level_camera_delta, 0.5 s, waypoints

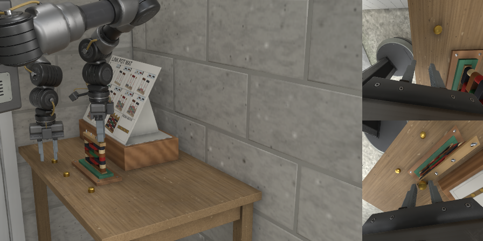R -264 440 1418, 0 100 0, -6 0 100, 30. L -462 534 1485, 0 100 0, 95 0 30, 34. Camera 589, 0 26 96, 100 1 0

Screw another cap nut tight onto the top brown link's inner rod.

R500500500500423501500 L500500500
